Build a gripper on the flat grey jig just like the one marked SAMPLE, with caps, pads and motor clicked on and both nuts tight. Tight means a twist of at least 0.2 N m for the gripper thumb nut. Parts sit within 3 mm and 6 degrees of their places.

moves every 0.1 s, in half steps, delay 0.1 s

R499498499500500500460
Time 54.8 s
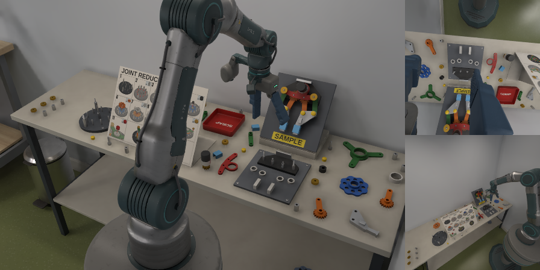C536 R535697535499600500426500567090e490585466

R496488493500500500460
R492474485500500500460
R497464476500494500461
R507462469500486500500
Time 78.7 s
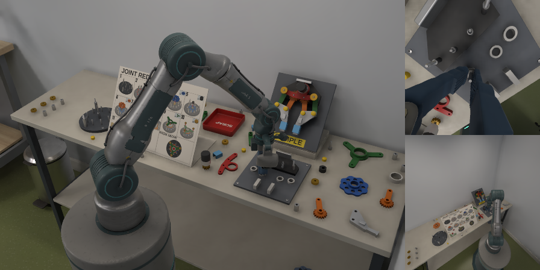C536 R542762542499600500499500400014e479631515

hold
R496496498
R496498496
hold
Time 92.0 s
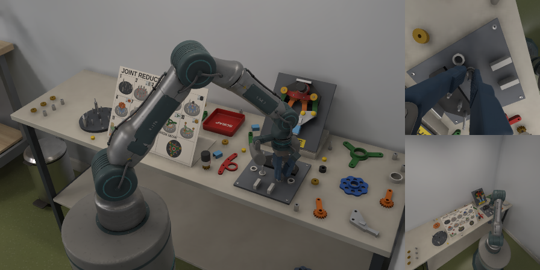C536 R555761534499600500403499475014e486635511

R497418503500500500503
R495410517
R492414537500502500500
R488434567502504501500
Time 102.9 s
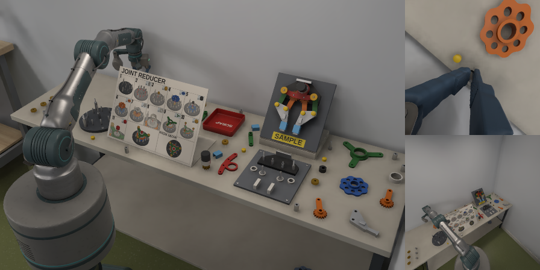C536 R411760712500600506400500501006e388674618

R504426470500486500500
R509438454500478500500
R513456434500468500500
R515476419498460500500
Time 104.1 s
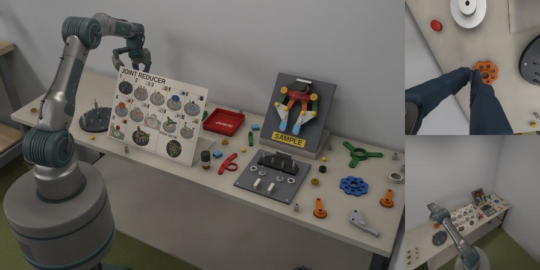C536 R416745687497600506410500457006e389645599

hold
B501496500
B502488500
B504479500
B506470500
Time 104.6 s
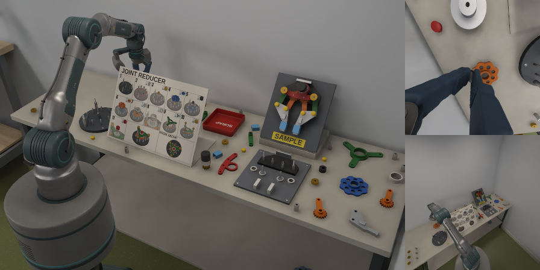C536 R419745685498600506410500457006e393645597

B508461500
B509453501
B510447501
B511441500
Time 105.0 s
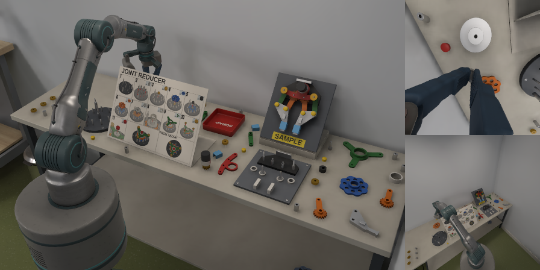C536 R433745677497600506410500457006e409645587

B513436500
B514432500
B514429500
B514427500
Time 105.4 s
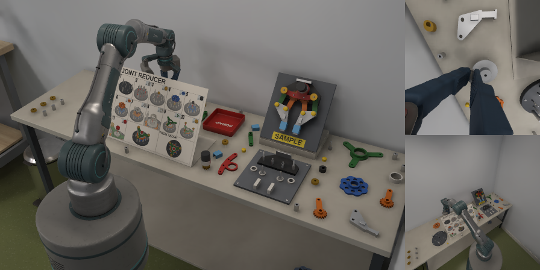C536 R453745665497600506410500457006e427645577

B514427501
B514428501
B513429500
B513432500
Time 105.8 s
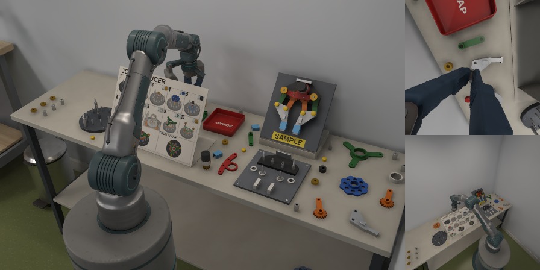C536 R479745649497600506410500457006e452645561

B512437500
B512442500
B510448500
B509456501
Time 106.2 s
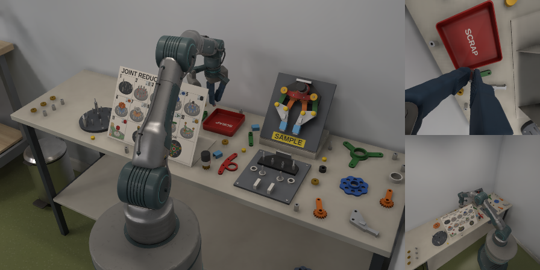C536 R502745635497600506410500457006e475645548

B507464500
B505472500
B504480500
B502490500
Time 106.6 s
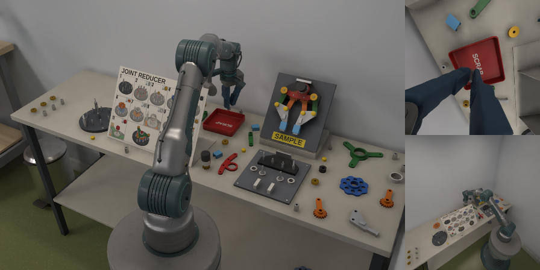C536 R516745627497600506410500456006e489645540

hold
hold
hold
hold
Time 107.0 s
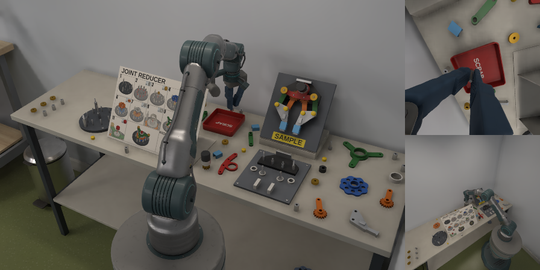C536 R518745626497600506410500456006e491645538

R503496495500498500500
R507496481500490500500
R513496464500480500500
R524496445500466500500
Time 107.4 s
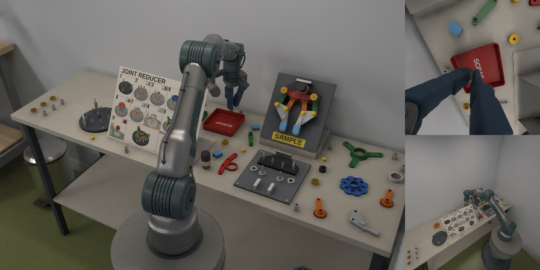C536 R518745625497600506411500454006e491644538

R532498429500456500500
R536498411500446500500
R538498399500440500500
R538496388499436499500
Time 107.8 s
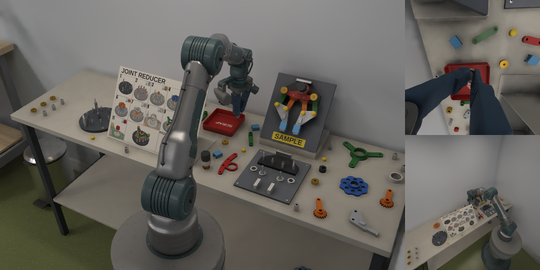C536 R525746609495600505433501426006e495635527

R533496381497436500500
R526496375497438499500
R520498371497440499500
R516500369497442499500
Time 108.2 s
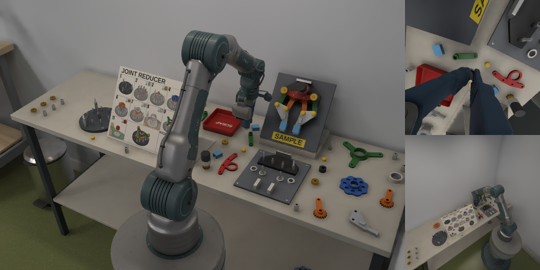C536 R531745588493600503467501406006e496629517

R511502370498444499500
R508510376498448498500
R507522386498454500500
R505538414498464500500
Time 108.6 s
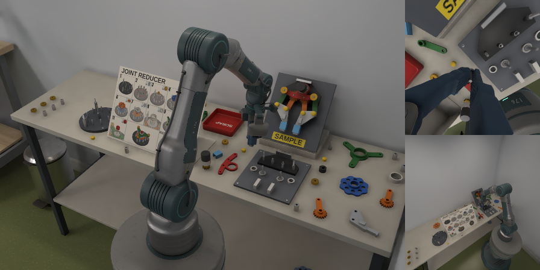C536 R534747562493600501506501400006e494621503

R504548442498476500500
R502544472498488500500
R498532489
R499516498
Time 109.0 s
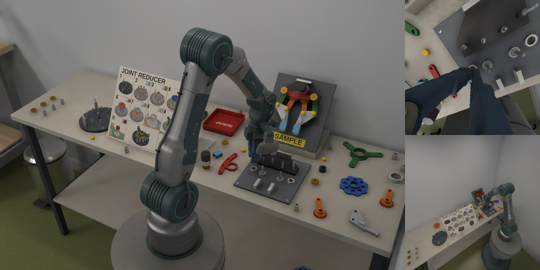C536 R535756549493600499525501403006e498622501

hold
hold
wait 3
R500498500
hold
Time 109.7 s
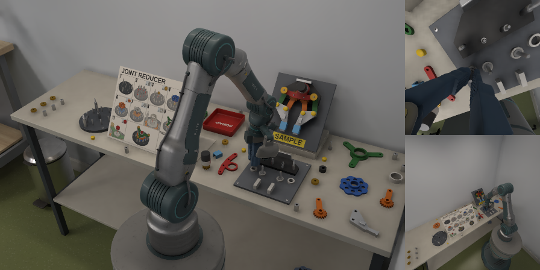C536 R535758549493600499524501403006e498622502

hold
R498498499
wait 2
R497496497499500498500
R495498495
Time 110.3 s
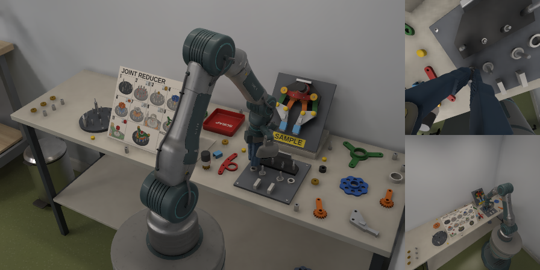C536 R535758549493600499524501403006e498622502

R495502495
R499506498
R498506500
R498506500
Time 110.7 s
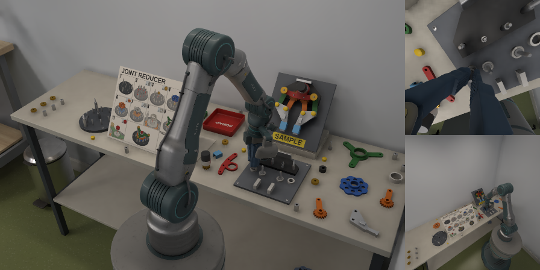C536 R535759549494600498524500403006e498622502

R499506498
R499508498
R500498500
R499498498
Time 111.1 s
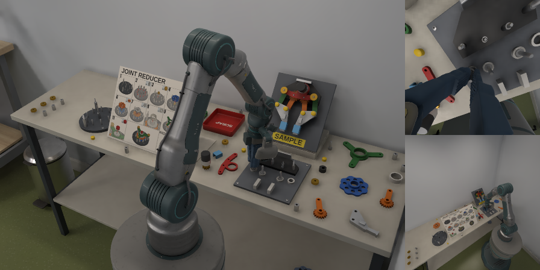C536 R534759549494600499525500403006e498623503

R499498498
hold
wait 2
R499496498500498500500
R499494496
